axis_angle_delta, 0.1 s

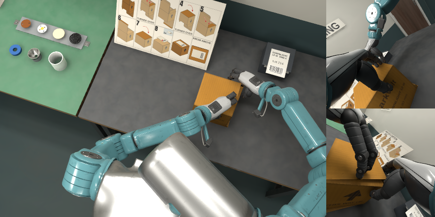R 556 -85 936, 7 27 -96, 59 76 26, 60, tips 15 10 124, 21 85 125, 4 85 125. L 451 -64 952, 35 -21 -91, -77 49 -41, 70, tips 15 -4 124, 21 -89 125, 3 -90 126. Base. Camera 10 18 2102, 30 11 -95, 33 -94 0

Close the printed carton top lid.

right position: 0.0 0.4 0.0; rotation: 0.89 0.31 -0.33 0.5; gripper: 4.5; thumb: 0.6 0.7 0.0; index: 0.0 0.0 0.0; middle: 0.0 0.0 0.0
left position: 0.0 0.0 -0.8; rotation: 0.31 0.93 -0.19 1.6; gripper: 6.9; thumb: 0.0 0.0 0.0; index: 0.0 0.0 0.0; middle: 0.2 0.3 0.1
base: 0.0 0.0 0.0
